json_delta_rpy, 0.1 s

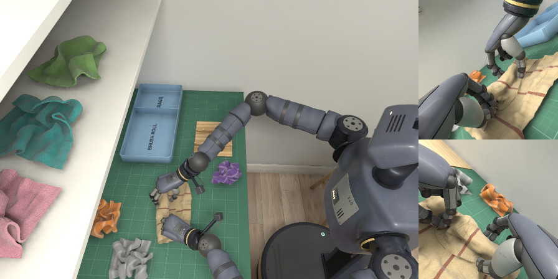R 706 -83 803, 20 13 -97, 92 32 24, 41, tips 15 20 124, 23 76 125, 6 76 125, -10 40 65, -21 39 58. L 672 15 800, 38 -28 -88, -78 42 -47, 0, tips 16 -42 124, 24 -53 125, 6 -52 125, -10 -42 59, -22 -40 54. Base. Camera 513 447 1840, 3 -63 -78, -100 -4 0

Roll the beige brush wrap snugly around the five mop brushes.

{"right": {"position": {"x": -1.2, "y": 0.2, "z": -0.1}, "rotation": {"roll": 0.5, "pitch": -0.8, "yaw": 0.5}, "grip": 0.37, "thumb": {"thumb_x": -0.1, "thumb_y": 4.6, "thumb_z": -0.3}, "index": {"index_x": 0.0, "index_y": -3.1, "index_z": 0.2}, "middle": {"middle_x": 0.0, "middle_y": -3.5, "middle_z": -0.4}, "ring": {"ring_x": 0.1, "ring_y": 0.0, "ring_z": -1.5}, "little": {"little_x": 0.4, "little_y": 0.8, "little_z": -2.0}}, "left": {"grip": 0.01}}
